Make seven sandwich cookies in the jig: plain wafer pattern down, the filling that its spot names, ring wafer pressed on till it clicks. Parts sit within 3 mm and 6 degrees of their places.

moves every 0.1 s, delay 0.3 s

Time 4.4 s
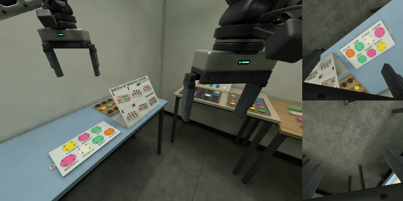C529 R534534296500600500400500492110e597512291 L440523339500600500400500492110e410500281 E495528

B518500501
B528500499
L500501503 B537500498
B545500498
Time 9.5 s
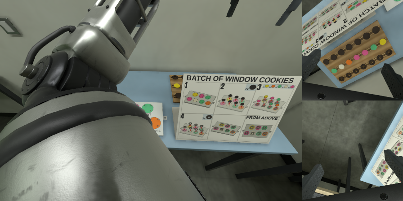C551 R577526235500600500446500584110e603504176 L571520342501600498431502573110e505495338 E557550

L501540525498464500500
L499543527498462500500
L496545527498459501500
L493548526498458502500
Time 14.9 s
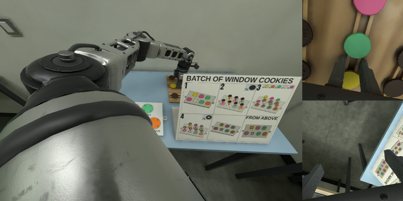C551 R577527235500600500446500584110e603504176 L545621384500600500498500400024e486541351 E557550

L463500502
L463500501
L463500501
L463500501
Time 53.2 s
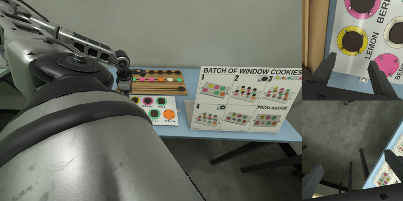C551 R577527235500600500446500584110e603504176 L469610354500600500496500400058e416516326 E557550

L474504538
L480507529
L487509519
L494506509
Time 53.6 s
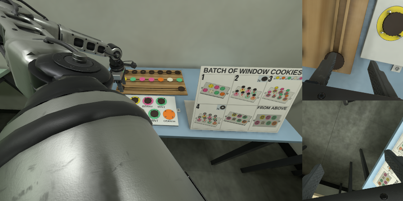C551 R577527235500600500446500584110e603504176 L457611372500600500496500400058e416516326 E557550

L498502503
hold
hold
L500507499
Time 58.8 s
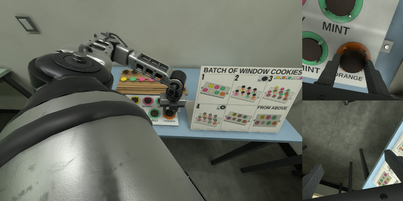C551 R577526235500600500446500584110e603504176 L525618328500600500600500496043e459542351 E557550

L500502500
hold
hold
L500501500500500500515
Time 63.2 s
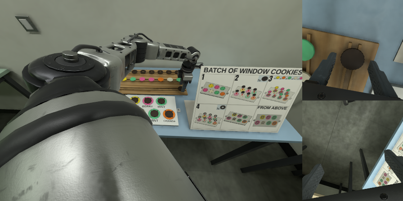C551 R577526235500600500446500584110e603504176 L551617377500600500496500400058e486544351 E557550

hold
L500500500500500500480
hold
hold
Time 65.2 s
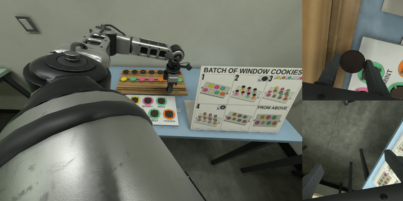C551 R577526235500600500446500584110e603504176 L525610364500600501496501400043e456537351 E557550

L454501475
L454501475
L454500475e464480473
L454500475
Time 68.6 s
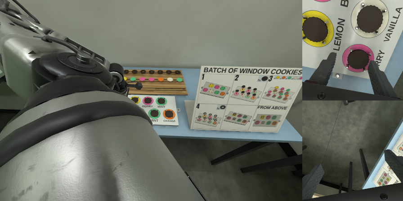C551 R577526235500600500446500584110e603504177 L468613337500600500496500400058e414512323 E557550

L526500549
L525500549
L525500548
L525500548
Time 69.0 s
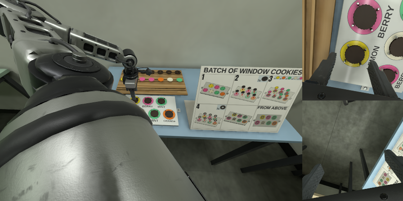C551 R577526235500600500446500584110e603504176 L479610357500600500496500400058e421520333 E557550

L525500549
L525502548
L524504545
L518507536
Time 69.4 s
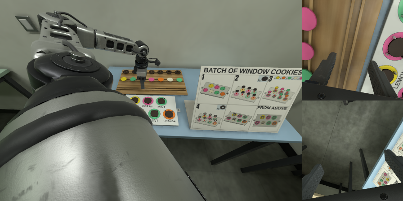C551 R577526235500600500446500584110e603504176 L490610379500600499496499400058e434528343 E557550

L512509524
L505507512
hold
L499501501
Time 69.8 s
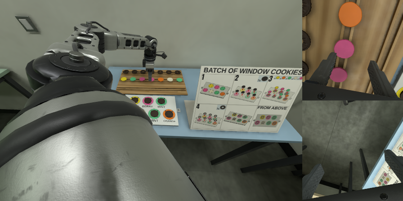C551 R577526235500600500446500584110e603504176 L500612397500600499496499400058e450536350 E557550

hold
L500501500
L500507500
L499512501
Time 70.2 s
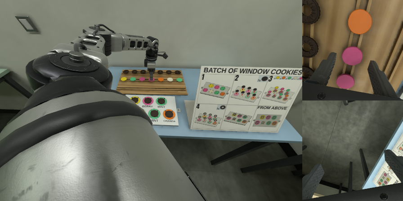C551 R577526235500600500446500584110e603504176 L502613400500600500496500400058e454537351 E557550

L500512500
L500510500
L500507500
L500504500
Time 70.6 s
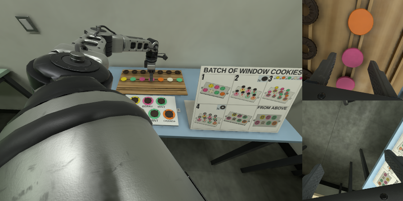C551 R577526235500600500446500584110e603504176 L502616401500600500496500400058e455538351 E557550

hold
hold
L500500500500500500480
hold
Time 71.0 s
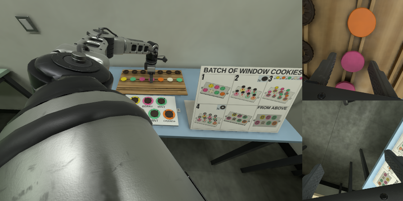C551 R577526235500600500446500584110e603504176 L502619400500600500496500400058e456540351 E557550

hold
hold
hold
hold
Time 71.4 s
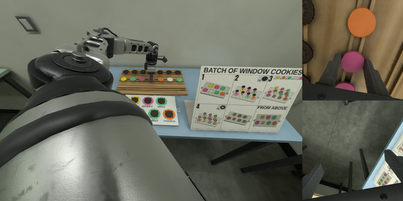C551 R577526235500600500446500584110e603504176 L502620400500600500496500400040e456540351 E557550

L499489496
L498478489
L497477475
L496483461
L494491453
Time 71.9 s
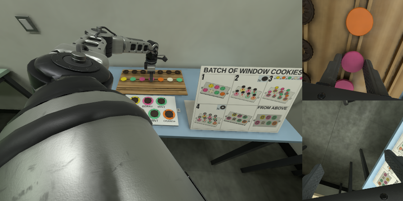C551 R577526235500600500446500584110e603504176 L501616399500600500496500400039e454539350 E557550

L494497449
L494500448
L495501449
L494504451
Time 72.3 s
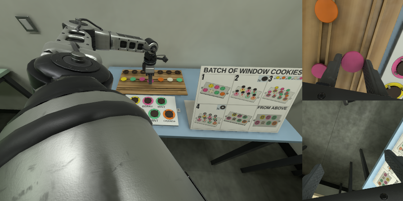C551 R577526235500600500446500584110e603504176 L499610382500600501496501400039e442532347 E557550

L495507455
L496512466
L498515479
L499510491
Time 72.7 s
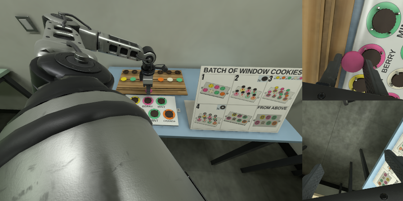C551 R577526235500600500446500584110e603504176 L497611360500600501496501400039e434528343 E557550

L500503497
L500500500
hold
hold
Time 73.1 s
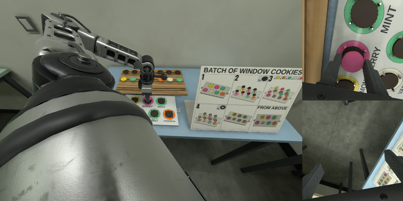C551 R577526235500600500446500584110e603504176 L496615352500600500496500400039e433528342 E557550

hold
L500504500
L499509500
L499509500
L500506500
L500504499
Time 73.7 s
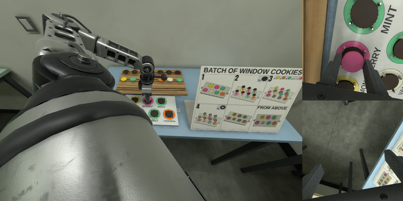C551 R577526235500600500446500584110e603504176 L496617352500600500496500400039e433528342 E557550

L500503499
hold
hold
hold
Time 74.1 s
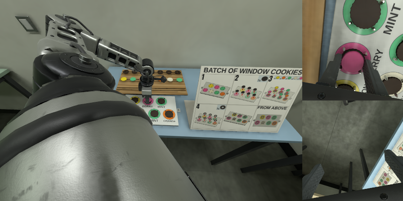C551 R577526235500600500446500584110e603504176 L496619352500600500496500400039e434529343 E557550

L500500500500500500519
hold
hold
hold
hold
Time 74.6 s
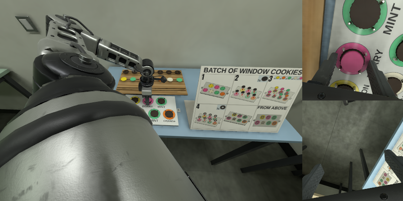C551 R577526235500600500446500584110e603504176 L496619352500600500496500400058e434529343 E557550

hold
L499489505
L497479512
L494478526
L492483539
L490490547
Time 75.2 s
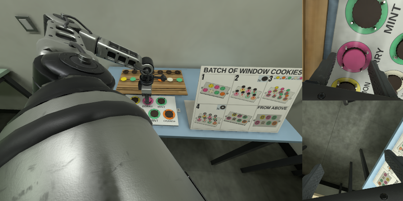C551 R577526235500600500446500584110e603504176 L496616354500600500496500400058e433528343 E557550

L489496550
L488500550
L489501550
L489502549
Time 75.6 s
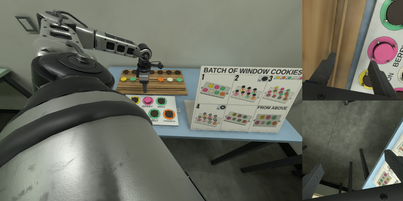C551 R577526235500600500446500584110e603504176 L492610371500600500496500400058e432526342 E557550

L490503546
L492507536
L495510523e515505508
L497507511
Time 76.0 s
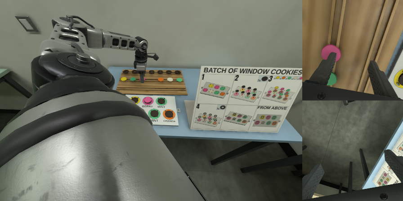C551 R577526235500600500446500584110e603504176 L487611393500600499496499400058e437530345 E557550

hold
L500501500
hold
L500501500
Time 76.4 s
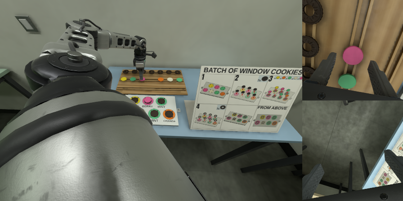C551 R577526235500600500446500584110e603504176 L485613401500600500496500400058e444533348 E557550

L500507500
L500512500
L501513500
L500510500
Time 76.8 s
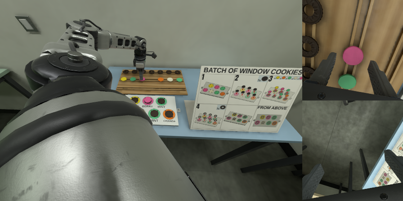C551 R577526235500600500446500584110e603504176 L485614402500600500496500400058e444533348 E557550

L500506500
L500503500
L500502500
hold
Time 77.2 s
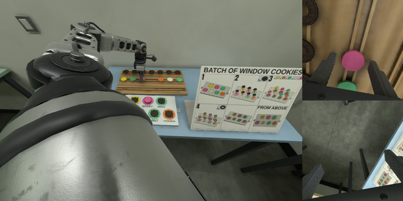C551 R577526235500600500446500584110e603504176 L485619401500600500496500400058e446535348 E557550

hold
L500500500500500500480
hold
hold
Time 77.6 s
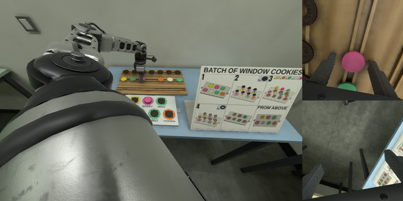C551 R577526235500600500446500584110e603504176 L485619402500600500496500400058e446535348 E557550

hold
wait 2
L499489495
L497478488
L492477474
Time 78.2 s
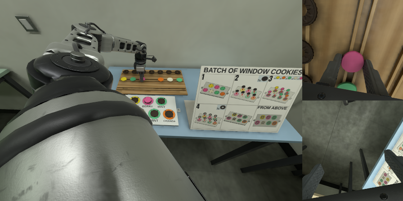C551 R577526235500600500446500584110e603504176 L485619402500600500496500400039e446535348 E557550

L489483461
L487491453
L486497450
L485500449
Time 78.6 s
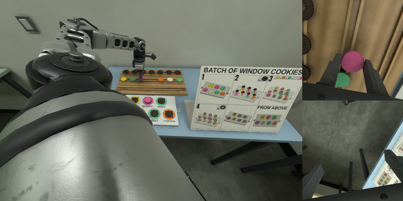C551 R577526235500600500446500584110e603504176 L483612396500600500496500400039e439531345 E557550

L485500449
L486500450
L486500450e481486478
L486501450e481485477
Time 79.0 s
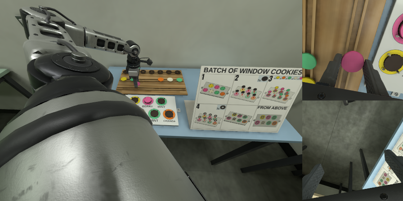C551 R577526235500600500446500584110e603504176 L477610374500600501496501400039e425523336 E557550

L486501450e485486478
L486504451
L487507455
L491511466
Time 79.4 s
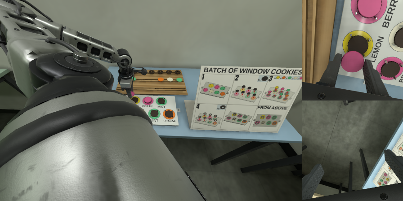C551 R577526235500600500446500584110e603504176 L471610352500600501496501400039e416516327 E557550

L495514479
L498510491
hold
hold
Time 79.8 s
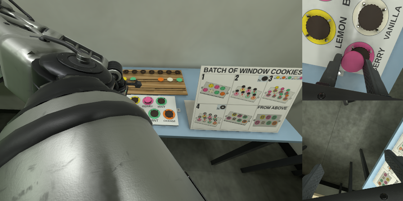C551 R577526235500600500446500584110e603504176 L466613334500600501496500400039e413511320 E557550

hold
L499505500
L499509499
L499508499
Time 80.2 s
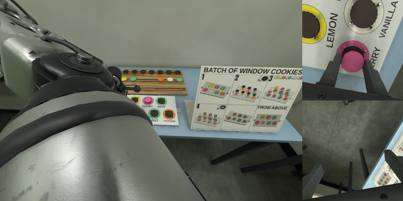C551 R577526235500600500446500584110e603504176 L465615331500600500496500400039e413511321 E557550

L500506500
L500504500
L500503500
hold
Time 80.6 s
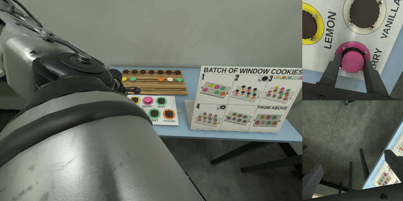C551 R577526235500600500446500584110e603504176 L465618331500600500496500400039e414512323 E557550

hold
L500500501500500500519
hold
hold
hold
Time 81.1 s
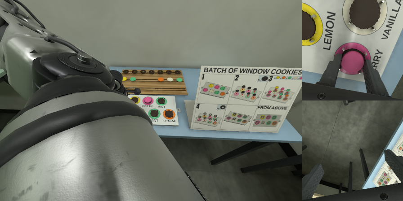C551 R577526235500600500446500584110e603504176 L465619331500600500496500400039e415513324 E557550

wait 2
L503489503
L508478509
L517478522e500503501
L525484534e507514513
